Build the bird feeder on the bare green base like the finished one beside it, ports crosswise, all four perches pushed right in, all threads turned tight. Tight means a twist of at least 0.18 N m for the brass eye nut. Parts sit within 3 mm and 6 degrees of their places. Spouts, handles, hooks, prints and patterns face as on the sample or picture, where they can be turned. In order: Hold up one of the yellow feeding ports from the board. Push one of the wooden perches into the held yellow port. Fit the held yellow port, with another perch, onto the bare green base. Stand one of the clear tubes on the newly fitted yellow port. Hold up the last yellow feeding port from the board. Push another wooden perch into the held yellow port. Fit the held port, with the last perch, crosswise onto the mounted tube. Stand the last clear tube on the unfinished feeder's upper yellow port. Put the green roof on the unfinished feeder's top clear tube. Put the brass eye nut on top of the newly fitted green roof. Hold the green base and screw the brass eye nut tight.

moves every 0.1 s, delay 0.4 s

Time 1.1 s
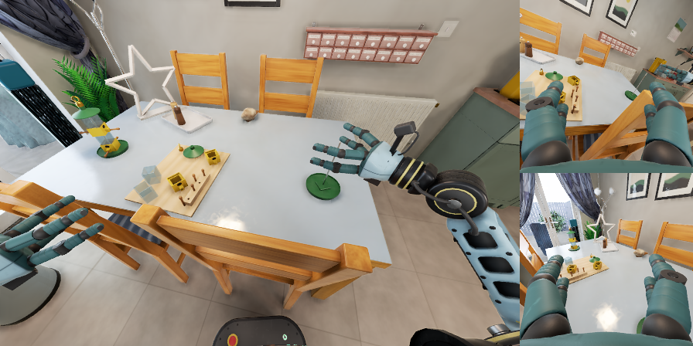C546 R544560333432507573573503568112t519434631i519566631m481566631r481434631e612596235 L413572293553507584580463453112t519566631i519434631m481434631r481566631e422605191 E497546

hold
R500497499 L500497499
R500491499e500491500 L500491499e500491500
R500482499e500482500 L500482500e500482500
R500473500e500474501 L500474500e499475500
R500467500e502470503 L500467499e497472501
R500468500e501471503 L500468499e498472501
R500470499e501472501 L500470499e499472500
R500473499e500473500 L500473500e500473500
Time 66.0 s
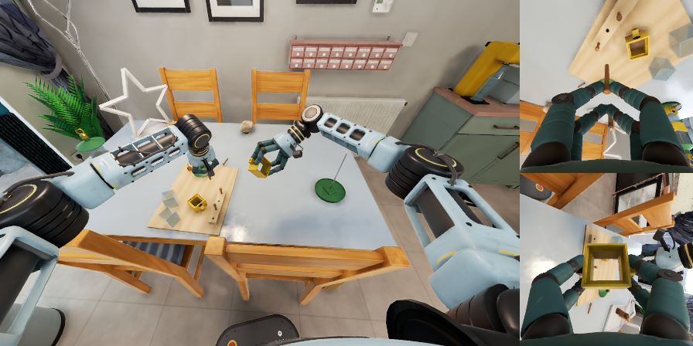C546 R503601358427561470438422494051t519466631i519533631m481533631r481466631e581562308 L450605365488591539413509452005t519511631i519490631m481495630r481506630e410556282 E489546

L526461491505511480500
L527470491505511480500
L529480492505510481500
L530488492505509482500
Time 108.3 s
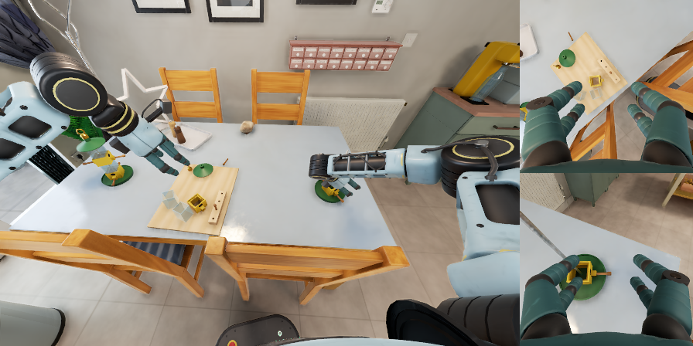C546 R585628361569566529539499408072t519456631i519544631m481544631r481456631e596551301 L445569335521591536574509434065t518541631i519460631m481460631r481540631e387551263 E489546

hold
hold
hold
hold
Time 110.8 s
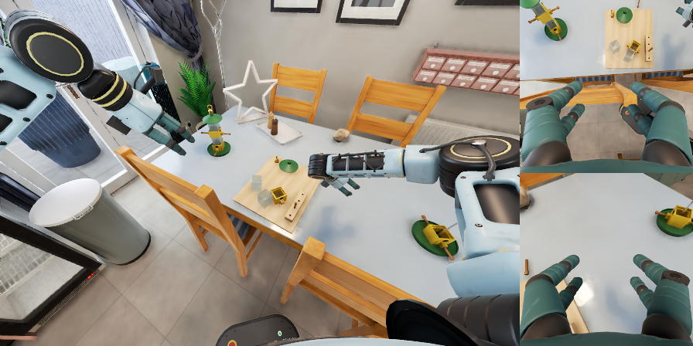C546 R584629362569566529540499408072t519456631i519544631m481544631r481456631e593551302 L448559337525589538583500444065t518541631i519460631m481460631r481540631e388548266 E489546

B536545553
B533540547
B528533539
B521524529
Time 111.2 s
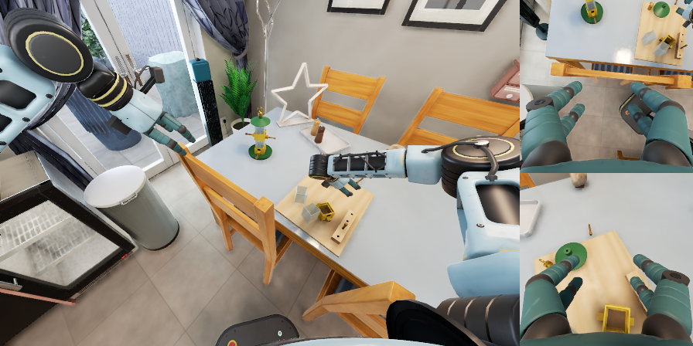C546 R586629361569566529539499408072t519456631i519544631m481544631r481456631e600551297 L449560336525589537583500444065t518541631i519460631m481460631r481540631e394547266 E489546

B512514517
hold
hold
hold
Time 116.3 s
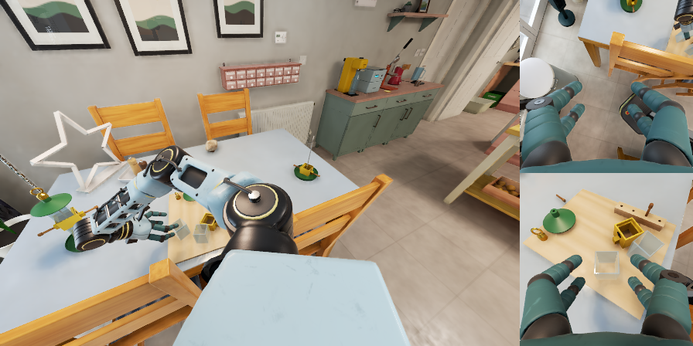C540 R413643344545568557579500438064t519460631i519540631m481540631r481460631e451565332 L383562208471589535577500564065t518541631i519460631m481460631r481540631e433550132 E415540

R503505502
R505512505
R507520508e499507496
R508525509
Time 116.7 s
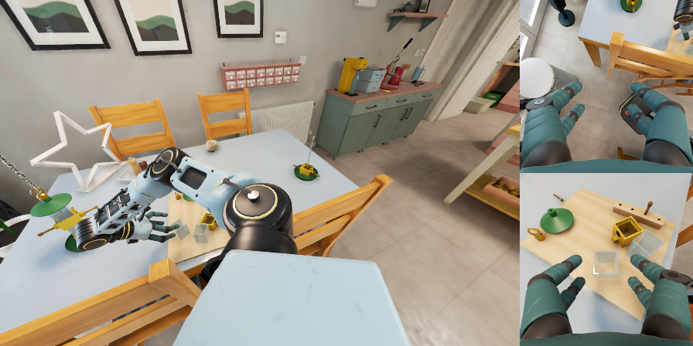C540 R413643344546568557578500438064t519460631i519540631m481540631r481460631e451566332 L383562208471589535577500564065t518541631i519460631m481460631r481540631e433550132 E415540

R507525508500500501500
R507523507
R505518505
R505514504
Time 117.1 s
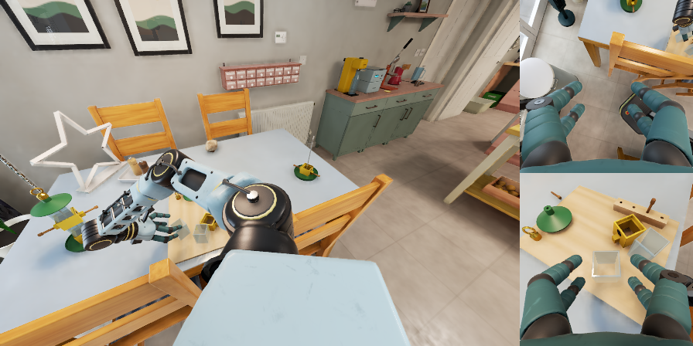C540 R415649347546568557578500438064t519460631i519540631m481540631r481460631e451568331 L383562209471589535577500564065t518541631i519460631m481460631r481540631e433550132 E415540

R503509502
hold
hold
Rt500506500i500494500m500494500r500505500
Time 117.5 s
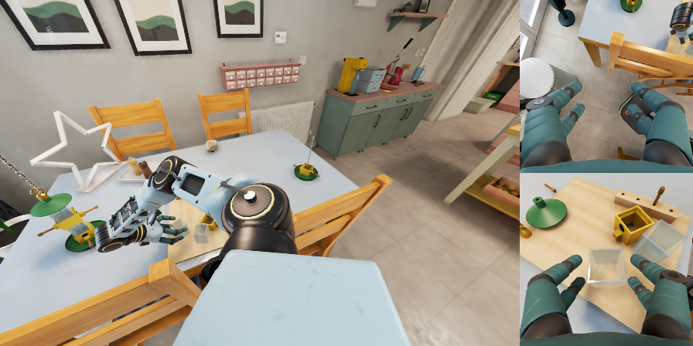C540 R416656349546568557578500438064t519460631i519540631m481540631r481460631e451571330 L383562209471589535577500564065t518541631i519460631m481460631r481540631e433550132 E415540

Rt500512500i500488500m500488500r500511500
Rt500512500i500488500m500488500r500511500
Rt500512500i500488500m500488500r500512500
Rt500502500i500497500m500497499r500503499
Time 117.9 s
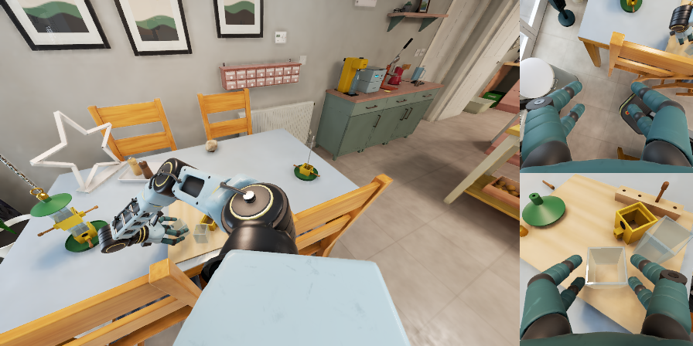C540 R417657349545568557578500438063t519461631i519539631m481540631r481460631e451572330 L383562209471589535577500564065t518541631i519460631m481460631r481540631e433550132 E415540

Rt500506499i500489498m500490498r500509498
Rt500511497i500481495m500482495r500516495
Rt500512497i500480495m500480495r500518495
Rt500512497m500481495
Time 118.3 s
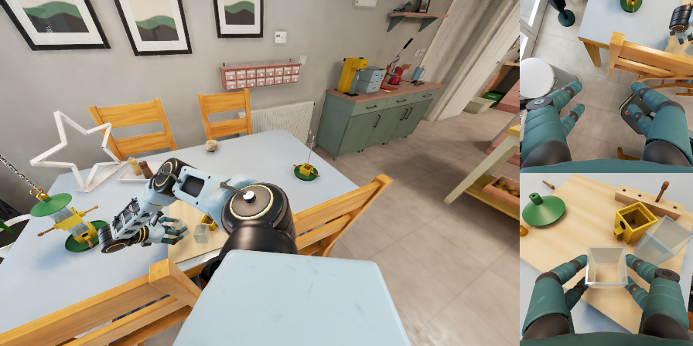C540 R416657349545568557578500438045t519470631i519531631m481531632r481470632e451572330 L383562209471589535577500564065t518541631i519460631m481460631r481540631e433550132 E415540

Ri500481495
R501498499
R501494499
R501488500
R501481500
R501475500
R501468500
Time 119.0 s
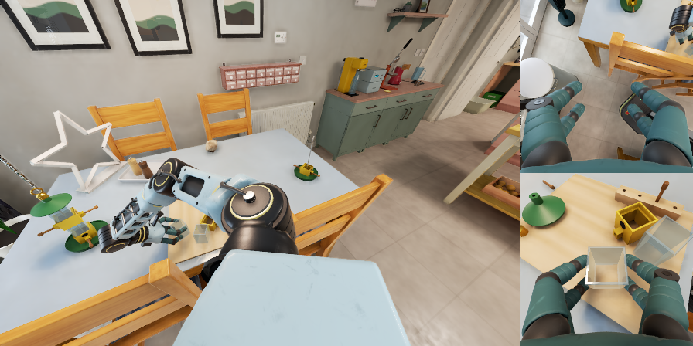C540 R416657349545568557578500438043t519471631i519530631m481530631r481471631e451572330 L383562209471589535577500564065t518541631i519460631m481460631r481540631e433550132 E415540

R502464499
R502466499
R501472499
R501482500
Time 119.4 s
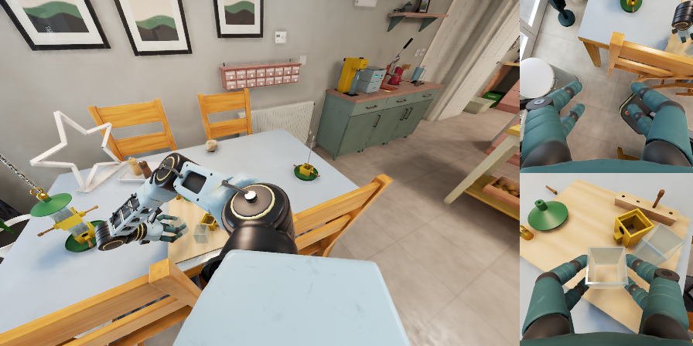C540 R416651349545569557578500438043t519471631i519530631m481530631r481471631e453568333 L383562209471589535577500564065t518541631i519460631m481460631r481540631e433550132 E415540

hold
hold
hold
hold
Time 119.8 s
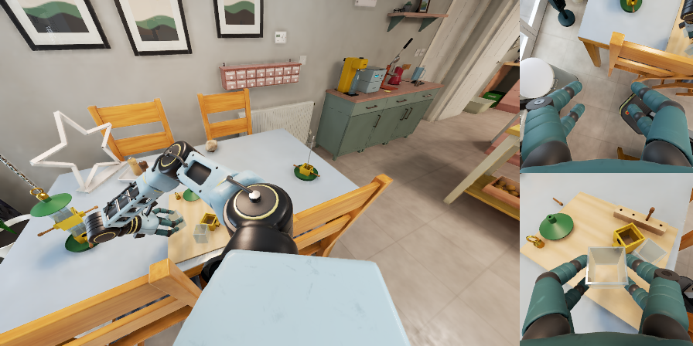C540 R416640349545569557578500438043t519471631i519530631m481530631r481471631e455563336 L383562208471589535577500564065t518541631i519460631m481460631r481540631e433550132 E415540

R501498499e496498497 L502498499
R501493499e497492497 L502493499e499494501
R501485499e497484497 L501485499e500487501
R502477499e498477498 L501477499e499478501
R502469499e499472499 L501470499e499471502
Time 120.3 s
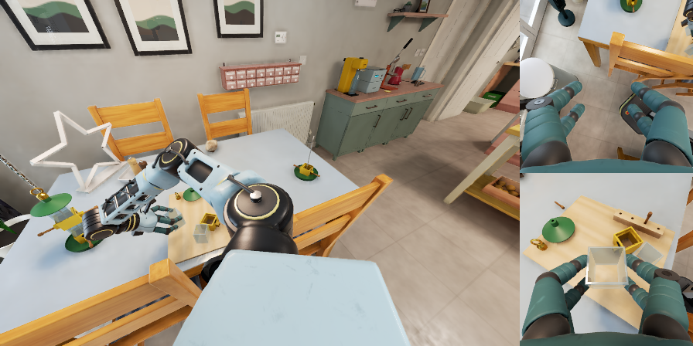C540 R417639349545568557578500438043t519471631i519530631m481530631r481471631e455563336 L383562209471589535577500564065t518541631i519460631m481460631r481540631e433550132 E415540

R501463500e500468500 L502463499e499467503
R501465500e499469500 L502465500e498469502
R501468500e499471499 L501468500e499470502
R501471499e498473498 L501471500e499472501
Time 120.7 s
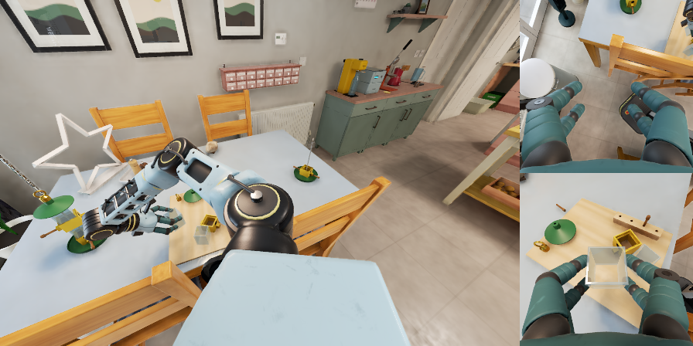C540 R417639349545568557578500438043t519471631i519530631m481530631r481471631e455561336 L383562208471589535577500564065t518541631i519460631m481460631r481540631e433549132 E415540

R501469499e498472498 L501470499e499471501
R501469499e498471498 L501470499e500470501
R501470499e498472498 L501471499e500471501
R502473500e498475498 L502473499e500474501
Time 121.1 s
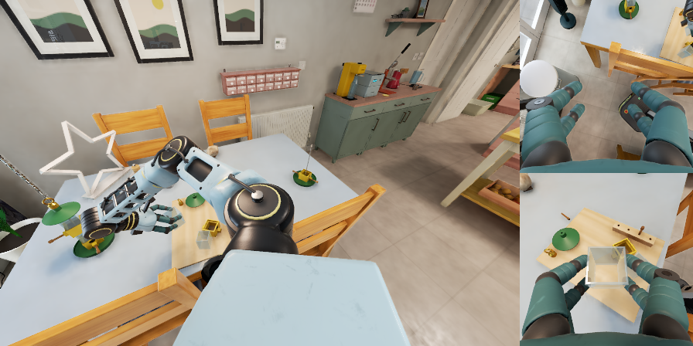C540 R416638349545568557578500438043t519471631i519530631m481530631r481471631e455560337 L383560209471589535577500564065t518541631i519460631m481460631r481540631e433548132 E415540

R501474500e498475498 L502474499e499474501
R501478500e497476497 L501478499e500475499
R501483499e496481496 L501483499e500480499
hold
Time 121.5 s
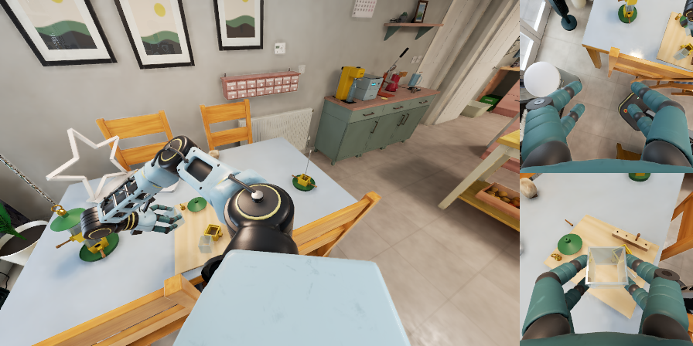C540 R416637349545568557578500438043t519471631i519530631m481530631r481471631e455560337 L383560209471589535577500564065t518541631i519460631m481460631r481540631e433548132 E415540

hold
hold
hold
hold
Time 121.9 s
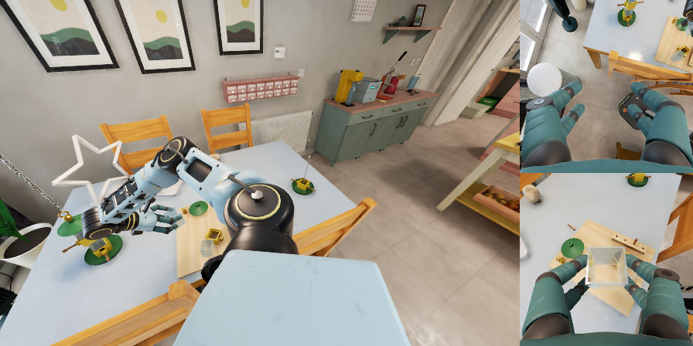C540 R416639349545568557578500438043t519471631i519530631m481530631r481471631e455561336 L383561208471589535577500564065t518541631i519460631m481460631r481540631e433549132 E415540

B497498499
B491493496
B484488493
B476482490
B469477487
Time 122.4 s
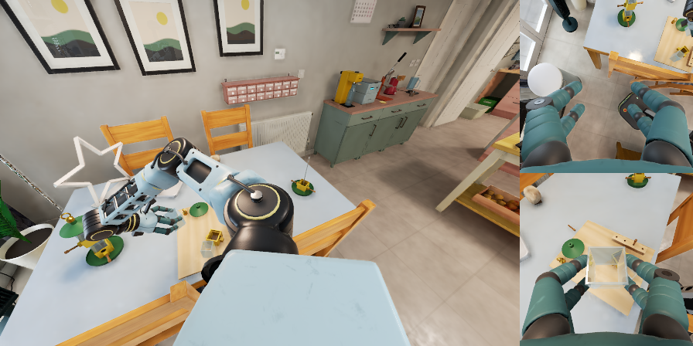C540 R417640349545568557578500438043t519471631i519530631m481530631r481471631e455562336 L383562208471589535577500564065t518541631i519460631m481460631r481540631e434550132 E415540

B463473484
B458469481
B453465479
B450463478
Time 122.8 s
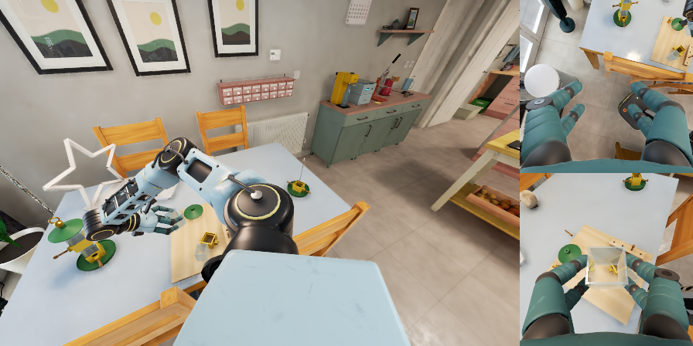C540 R418640349546568557578500438043t519471631i519530631m481530631r481471631e460562339 L384562209471589535577499564065t518541631i519460631m481460631r481540631e437550134 E415540

B447461477
B444460476
B443459476
B444459476
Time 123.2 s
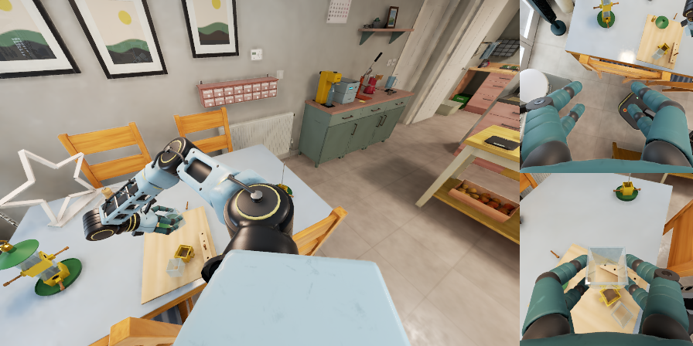C540 R417640349545568557578500438043t519471631i519530631m481530631r481471631e460562339 L383562208471589535577500564065t518541631i519460631m481460631r481540631e436550134 E415540

B446460476
B448461477
B451464479
B455467481
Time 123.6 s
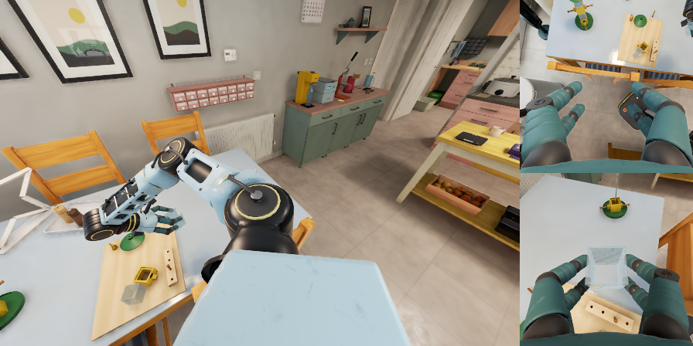C540 R417640349545568557578500438043t519471631i519530631m481530631r481471631e459562339 L383562208471589535577500564065t518541631i519460631m481460631r481540631e436550134 E415540

B460471482
Ri500480494r500516496 B465474485
B472479488
B479484491
